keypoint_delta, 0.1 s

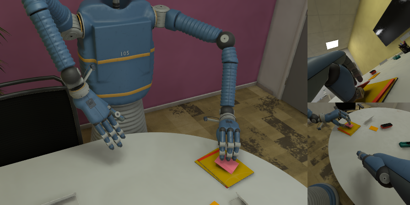R -242 877 1217, -9 86 51, 71 41 -57, 43, tips 92 166 118, 46 225 160, 8 245 163, -30 232 155. L 381 999 1107, -11 63 -77, 8 77 63, 22, tips 26 -51 198, 37 -99 199, 7 -99 199, -22 -99 194. Camera 1051, 2 53 85, 100 -3 0

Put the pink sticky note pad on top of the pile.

R499500500504502498498498503t499500500i501504494 L497481486507533547504537524t500503500i500497500m500497500r500496500
